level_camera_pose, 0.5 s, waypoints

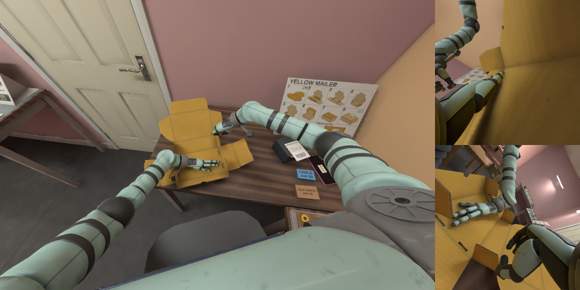R 16 546 449, -15 96 25, -98 -11 -18, 7, tips 14 25 89, 15 52 89, 5 37 61. L -62 693 344, 39 91 17, -92 40 -3, 25, tips 46 -88 62, 22 -121 81, 3 -129 85. Base. Head -14 52. Camera 1453, 1 82 58, 100 -1 0
R504636362485596525402489482007t500500500i500500500m500500500 L485673336539591517408540497025t500500500i500500500m500500500 B500500500 E500500

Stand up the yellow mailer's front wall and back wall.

R504636362485596525402489482011t500498502i499504502m500500501 L487673336538591518408539497027t503503501i500501501
